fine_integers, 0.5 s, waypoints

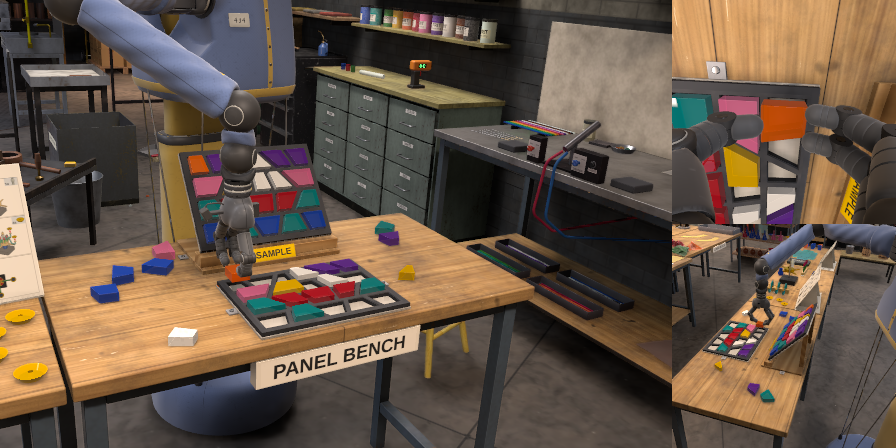R 738 -468 62, -1 -1 -100, -97 25 1, 39, tips 0 -32 160, 15 29 161, -15 29 160. Base. Camera 1917 -1291 693, -68 65 -34, 68 74 6
73797,-46774,6158,19176,-24705,-24,3859,0,-3175,15954,1517,2932,16058,-1517,2936,16036,0,0,0

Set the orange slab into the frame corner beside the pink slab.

73513,-46074,5752,19280,-24629,-99,2391,0,-2086,15499,1517,2044,15741,-1517,2047,15720,0,2,-3
